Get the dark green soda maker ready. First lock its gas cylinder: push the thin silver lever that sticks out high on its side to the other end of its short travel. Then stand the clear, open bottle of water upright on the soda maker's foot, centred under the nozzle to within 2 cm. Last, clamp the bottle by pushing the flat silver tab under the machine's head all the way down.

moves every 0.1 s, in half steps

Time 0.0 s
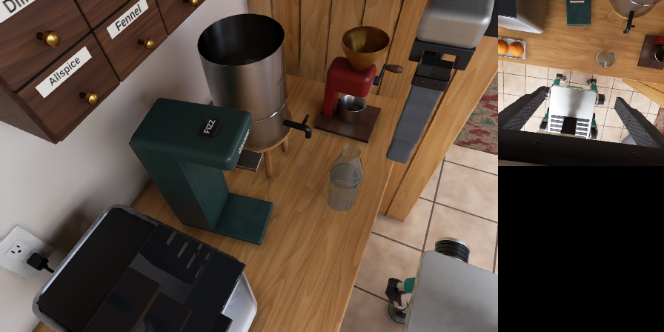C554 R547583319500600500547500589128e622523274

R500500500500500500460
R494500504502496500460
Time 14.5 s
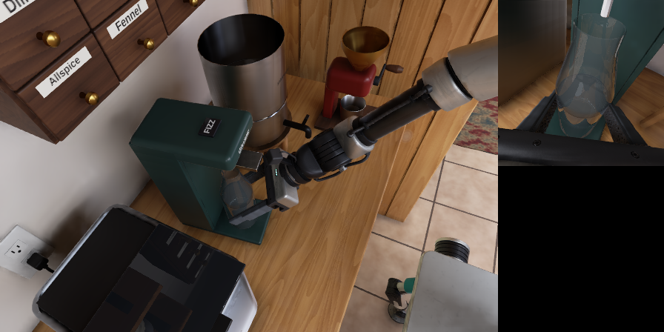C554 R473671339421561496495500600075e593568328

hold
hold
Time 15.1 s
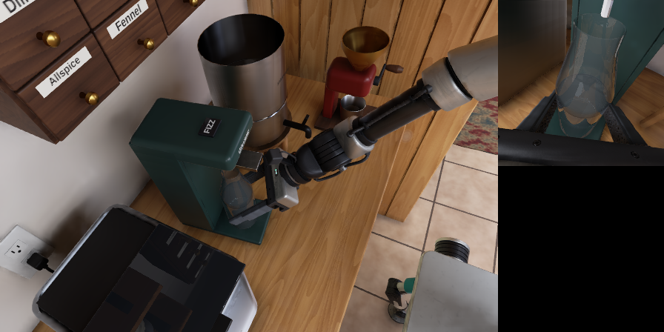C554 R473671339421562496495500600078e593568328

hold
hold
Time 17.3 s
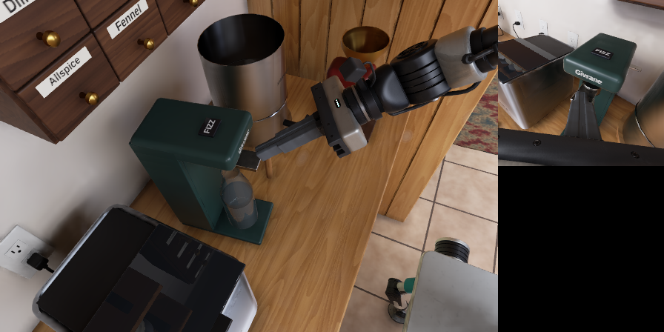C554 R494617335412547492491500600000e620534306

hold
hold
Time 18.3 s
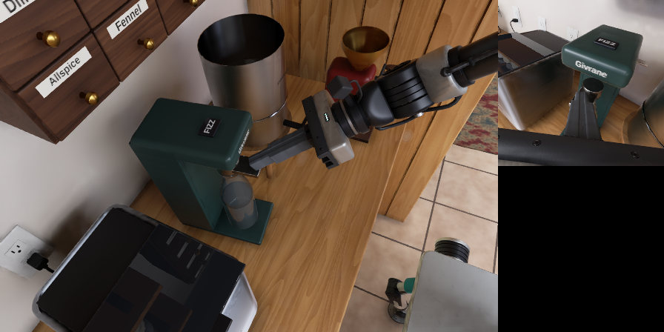C554 R491625335412546492491500600000e617537311

R500534500
R500528500
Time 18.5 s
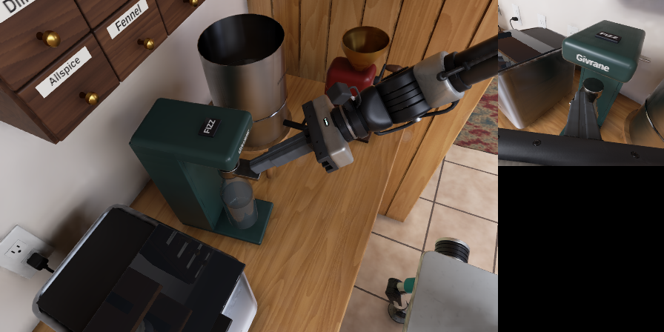C554 R491627335412546492491500600000e617539312

hold
R500510500
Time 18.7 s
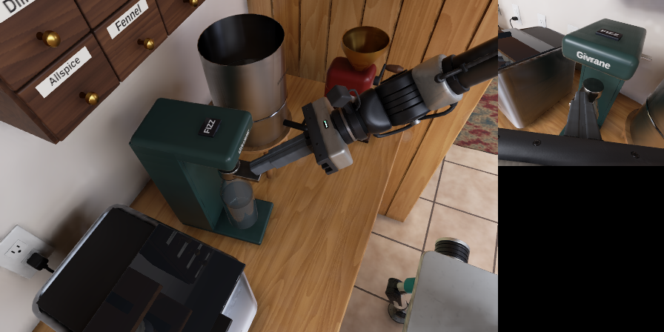C554 R491628334412546492491500600000e616539313

hold
hold
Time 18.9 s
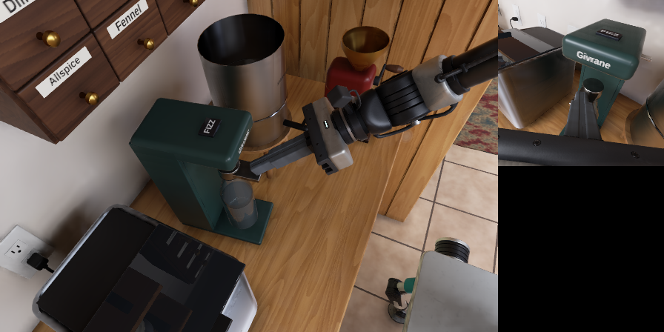C554 R491628335411546492491500600000e616539313

hold
R506492500
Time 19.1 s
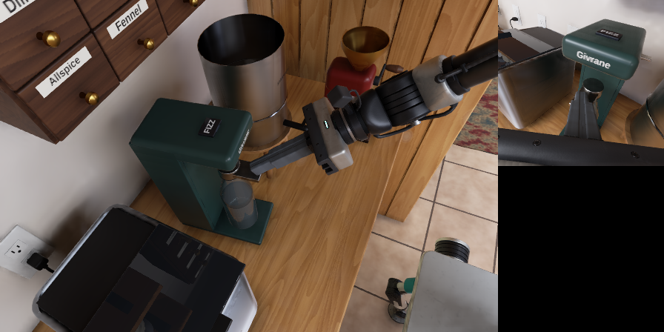C554 R491628335411546492491500600000e616540314

R516476501
R540458504
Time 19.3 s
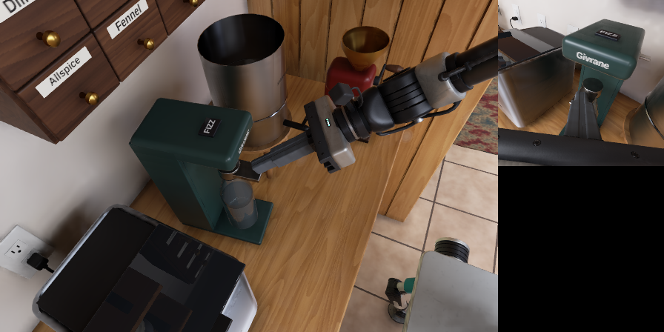C554 R492626335412546492491500600000e617539312

R566446506502500498540
R588448509500500498540
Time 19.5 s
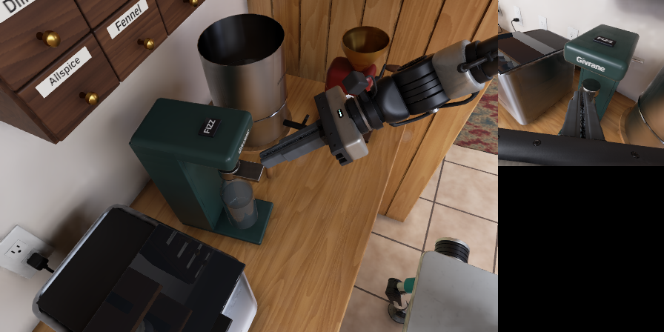C554 R498621335412547492491500600014e620535308

R598452510500498500540
R598458510500498500540
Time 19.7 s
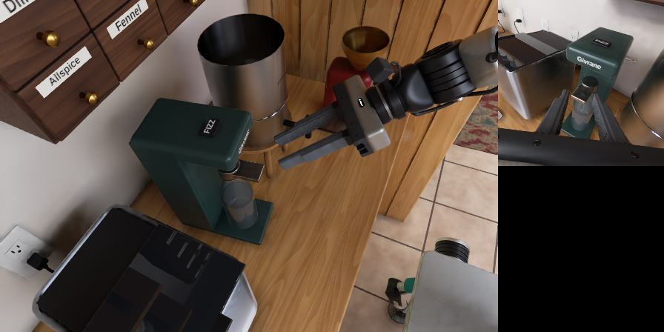C554 R506618336412547492491500600054e625531303

R590464510500500500540
R570472506500500500540
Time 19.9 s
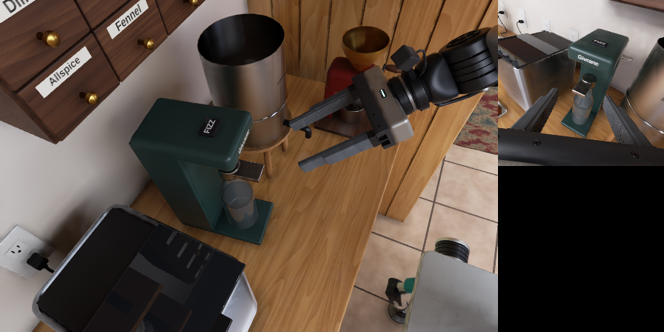C554 R513615337412547493491500600094e628528297

R550480505500500500540
R530490504500498500524
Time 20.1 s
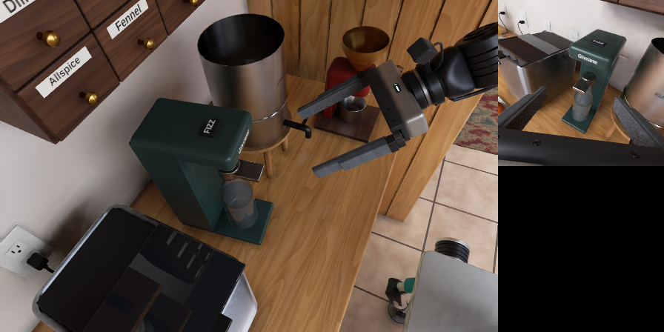C554 R517613337412547493491499600128e630527294

hold
hold
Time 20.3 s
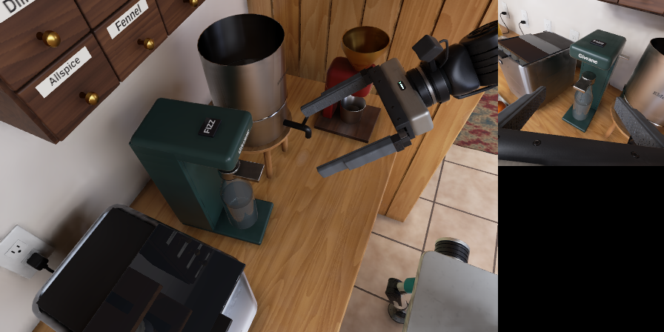C554 R518613337412547492491500600128e631526293

hold
hold
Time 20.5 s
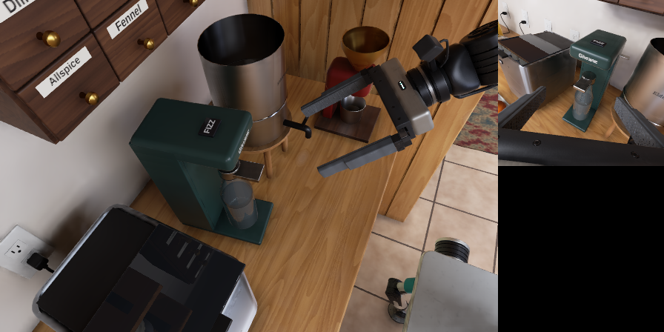C554 R518613337412547492491500600128e631526293

hold
hold
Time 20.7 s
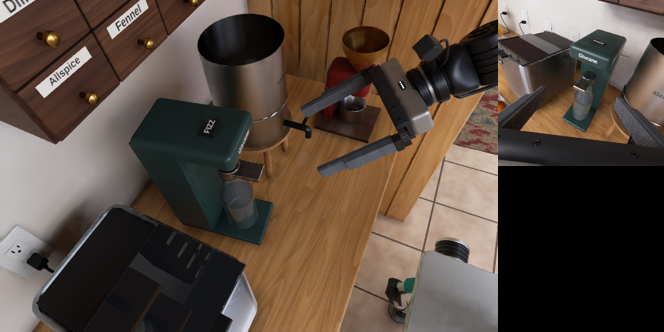C554 R518613337412547492491500600128e631526293

hold
hold
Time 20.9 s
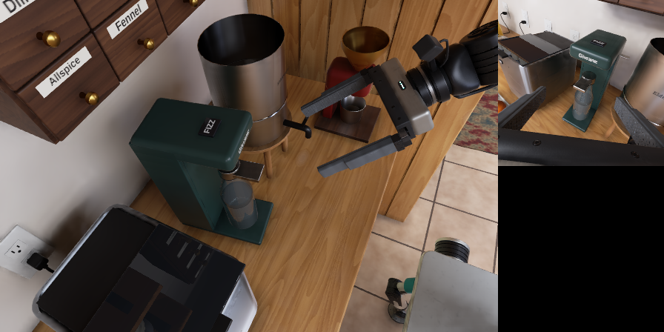C554 R518613337412547492491500600128e631526293

hold
hold
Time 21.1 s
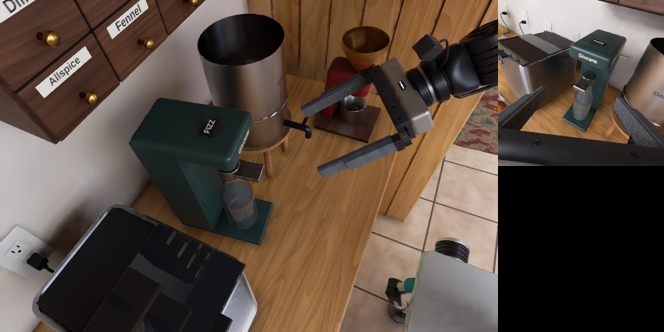C554 R518613337412547492491500600128e631526293

done
